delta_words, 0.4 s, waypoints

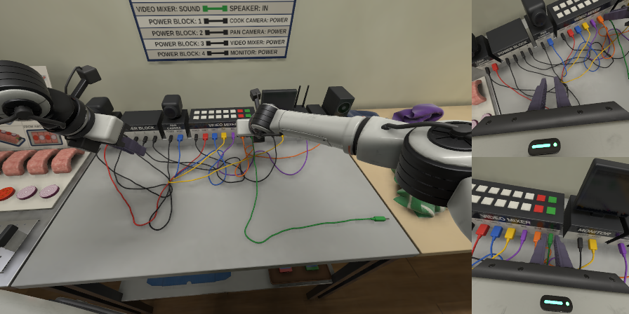R 59 435 560, -5 71 70, 100 0 7, 20. L -267 340 368, 11 86 49, 98 0 -22, 20. Base. Head 13 45. Camera 506, 0 71 71, 100 0 0

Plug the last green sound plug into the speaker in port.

R right 5 up 27 near 23 cw 1 L right 0 B500500500 E499500
